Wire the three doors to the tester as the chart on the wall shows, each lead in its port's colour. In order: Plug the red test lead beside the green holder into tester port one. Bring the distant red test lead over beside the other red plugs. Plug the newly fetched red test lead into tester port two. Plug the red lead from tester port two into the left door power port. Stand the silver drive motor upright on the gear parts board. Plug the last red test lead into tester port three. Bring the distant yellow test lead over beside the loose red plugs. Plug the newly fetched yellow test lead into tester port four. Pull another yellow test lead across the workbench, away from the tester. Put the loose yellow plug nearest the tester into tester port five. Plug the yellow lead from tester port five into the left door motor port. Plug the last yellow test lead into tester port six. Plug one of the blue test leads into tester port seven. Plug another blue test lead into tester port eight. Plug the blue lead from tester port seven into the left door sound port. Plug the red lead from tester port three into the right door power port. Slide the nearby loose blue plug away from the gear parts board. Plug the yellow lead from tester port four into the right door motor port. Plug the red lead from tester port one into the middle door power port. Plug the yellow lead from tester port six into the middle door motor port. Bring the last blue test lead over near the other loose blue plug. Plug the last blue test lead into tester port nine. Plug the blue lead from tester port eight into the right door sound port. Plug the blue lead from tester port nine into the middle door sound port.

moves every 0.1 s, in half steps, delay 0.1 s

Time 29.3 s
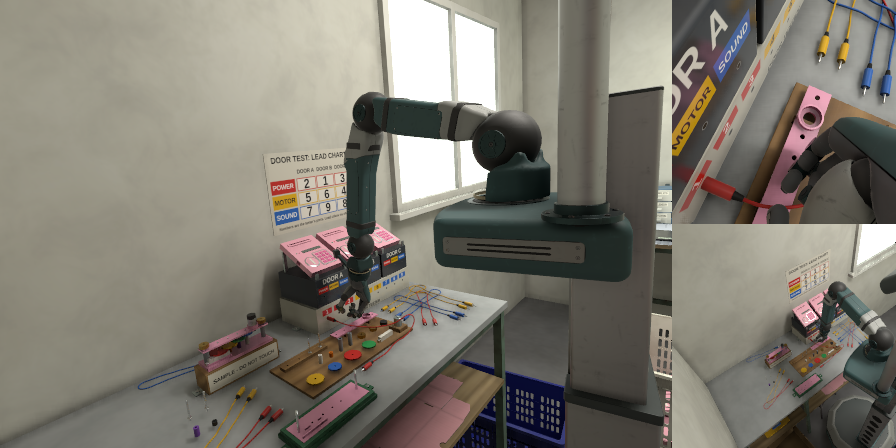C510 R500614502436575484563563546006t518532606i518562608m507543574e530471478

R482450446506476500500t500499500i500500501
R464436431510462502500t500501500
R452426417511454504500t500500501i500501500
R444426405511448504500
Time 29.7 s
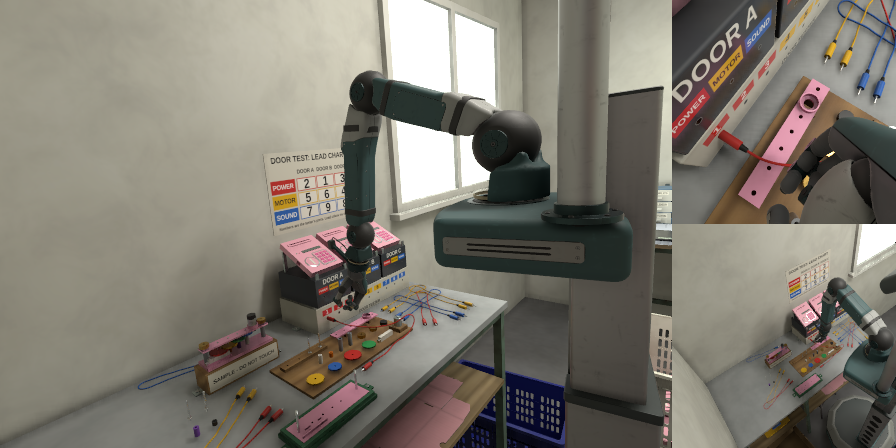C510 R494601488440576474548560564005t517532606i518562608m507543574e528459468

R439436399514444504500
R435456392515440505500
R433474386515438505500t500500499
R429488382515436505500
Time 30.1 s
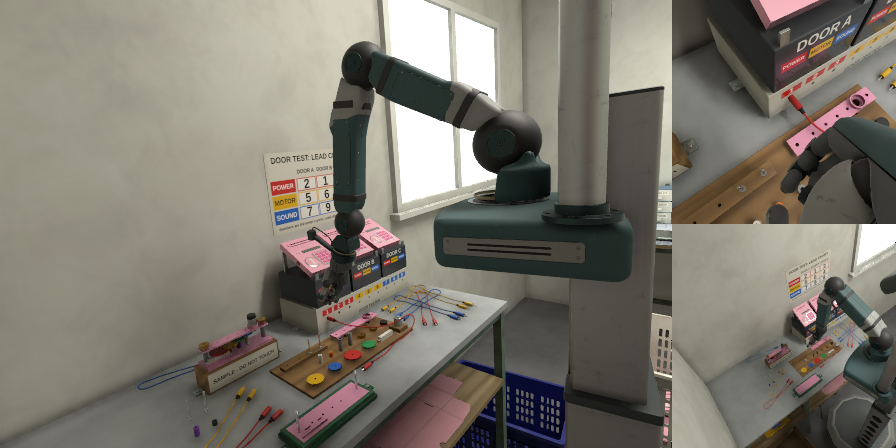C510 R481591464455578457509552585005t517532607i518562608m507543574e523450453

R426496379517436507500
R426500379518436508500
R428500377518436511500
R428500377518438511500
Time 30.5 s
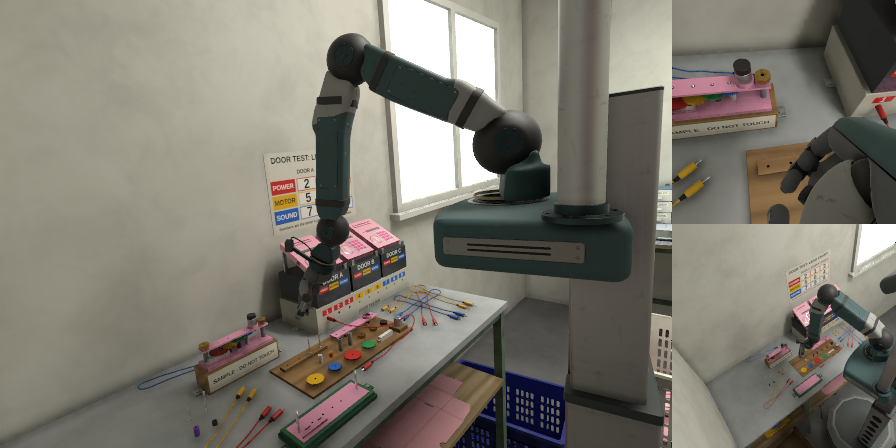C510 R469591443470582451471541586006t517532606i518562608m507543574e515451438

R429500379518440511500
R430500378518440511500
R429500376519442513500
R430508378517444514500
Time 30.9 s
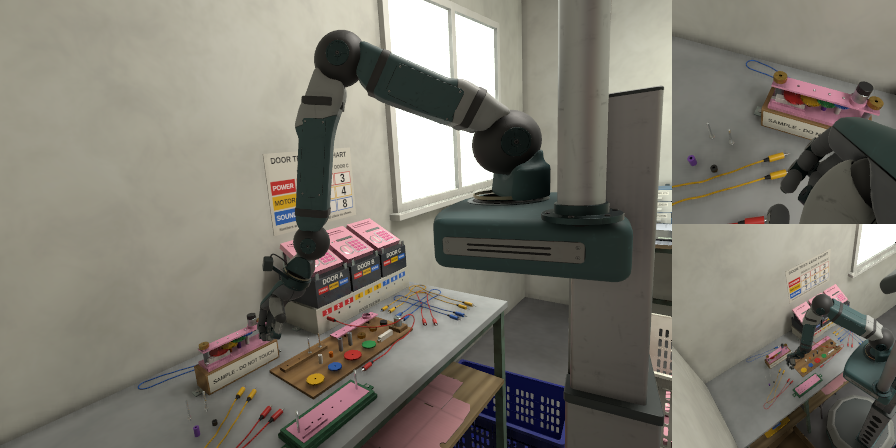C510 R455591419485587452434527570006t517532606i518562608m507543574e510455423

R430520380517448514500
R435544389516452512500
R440568398515458514500
R450586409512464514500
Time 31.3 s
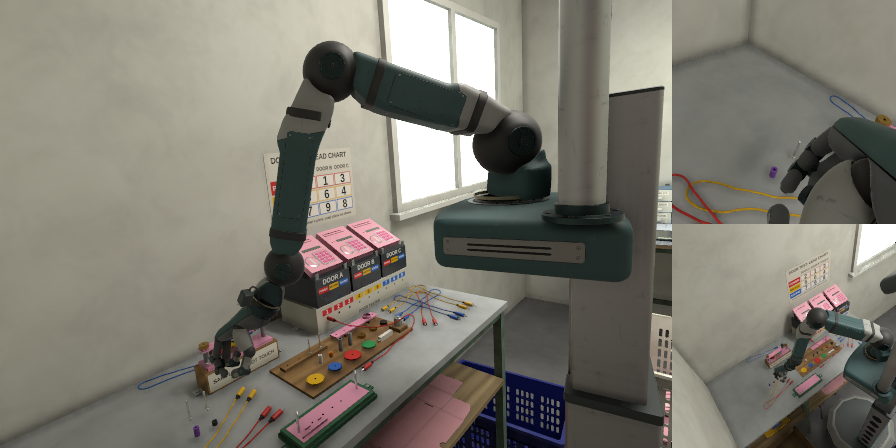C510 R440601394493591460410511542006t517532606i518562608m507543574e504467410

R455596417512468514500
R458596425511470512500
R461590433511474512500
R471568451508482509500
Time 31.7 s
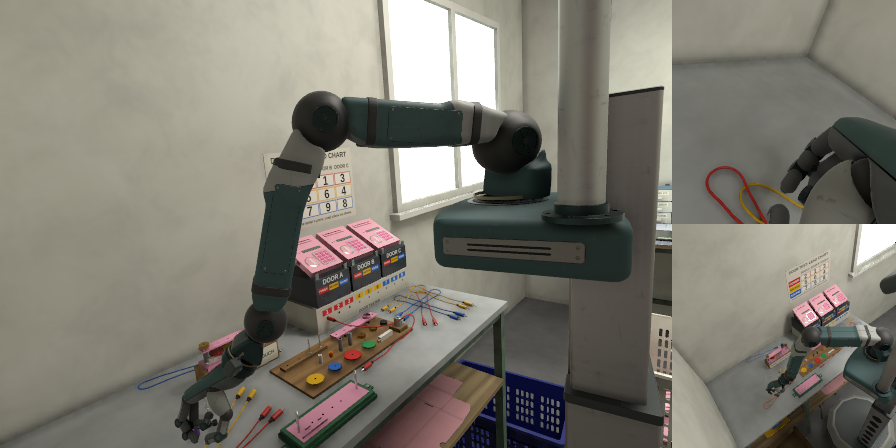C510 R432620379493594467403501523006t517532606i518562608m507543574e499489401

R481544469504488507500
R491522484
hold
hold
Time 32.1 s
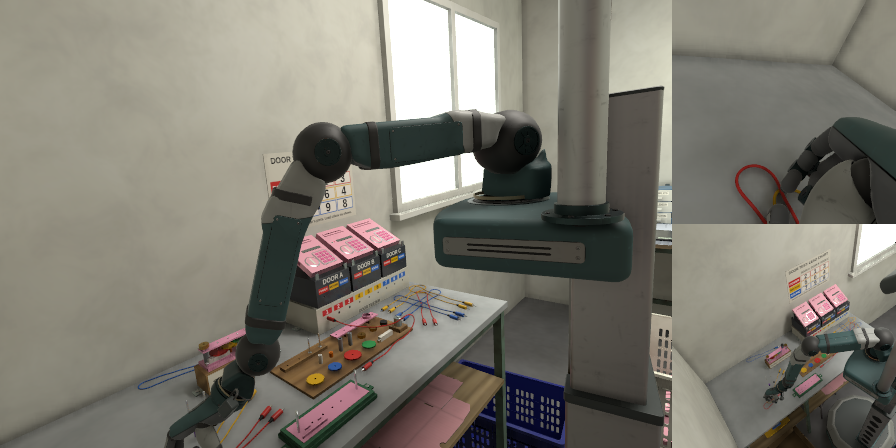C510 R430624376493594467402499520006t517532606i518562608m507543574e499496399

hold
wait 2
R494508490500498500500
R489518478500496503500
R486528472498496504500
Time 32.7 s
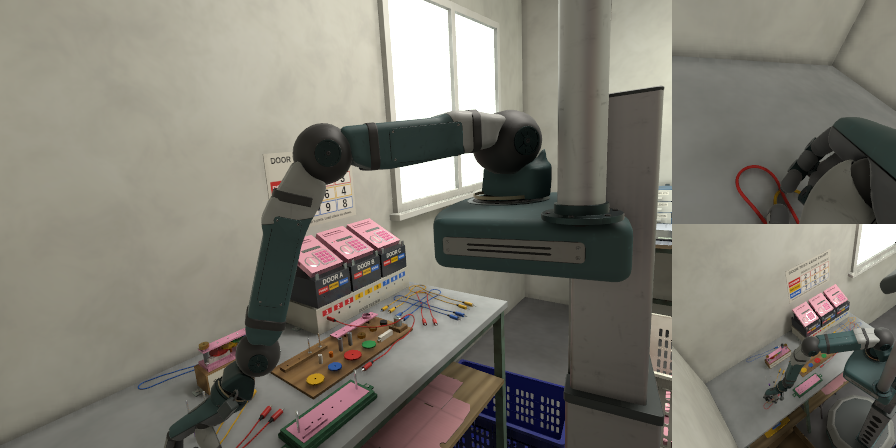C510 R430625375492594467402499519006t517532606i518562608m507543574e499499398

R486530472498496504500
R491528481
R496524493
R500516500
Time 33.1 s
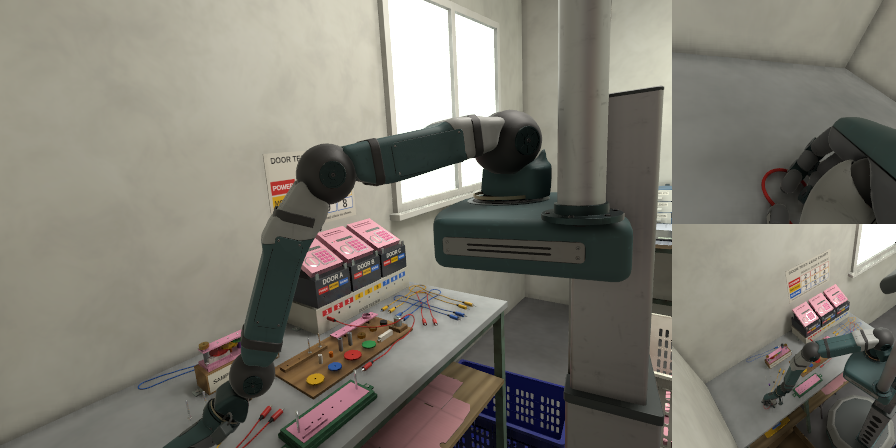C510 R427632370491594466401497517005t518533606i518562608m507543574e500507396

R501510502
hold
Rt500499502
hold
Rt499499502i500499500
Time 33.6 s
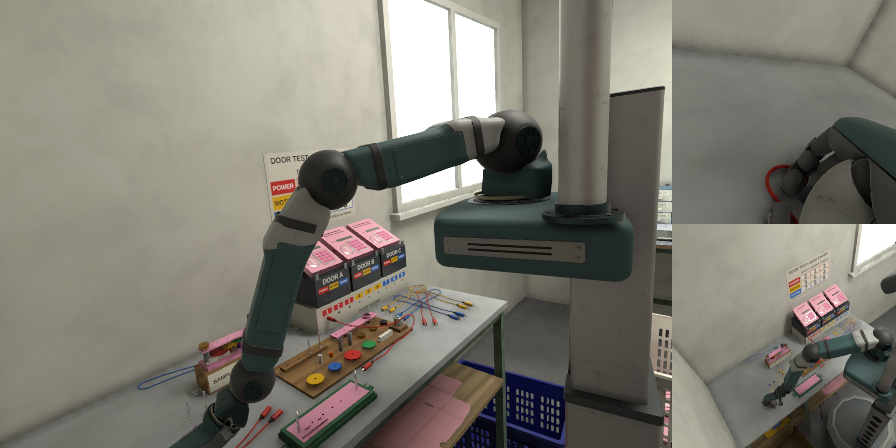C510 R427632370491594466401497517005t518533605i518561608m507543574e500507396

Rt499503502i500495500
Rt499504501
Ri500495500
Ri500495500
hold
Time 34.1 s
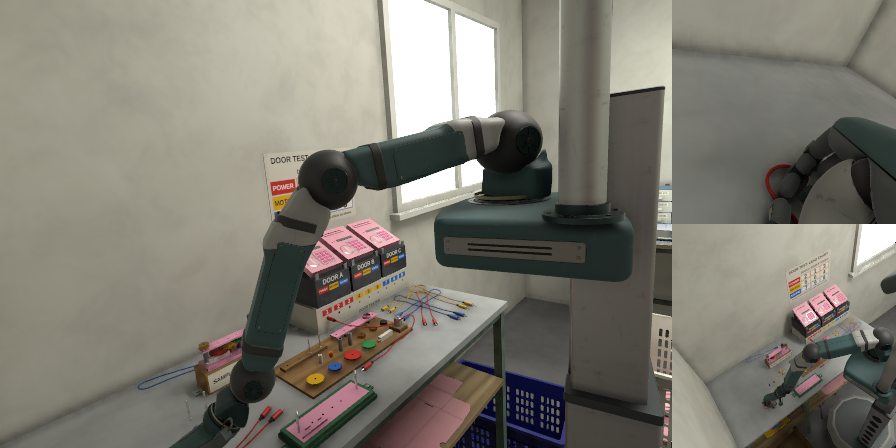C510 R427632370491594466401497517000t518537605i519556607m507543574e500507396

Rt499501501i500496500
Rt499498501i500499500
Rt500501500i501498499m500500498
Ri501497499m500500497
Rm500500497
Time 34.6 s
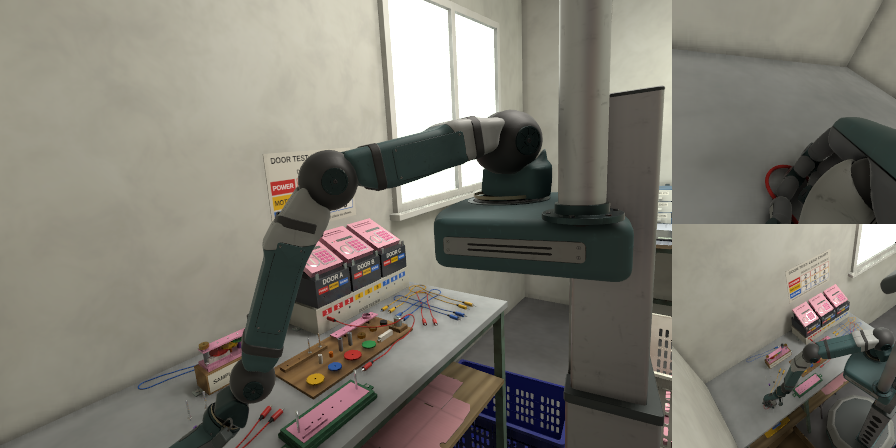C510 R427632370491594466401497517000t519538604i520552607m507543572e500507396

Rt499501500m500500497
Rt499502500m500500497
Rm500500497
Rm500500497
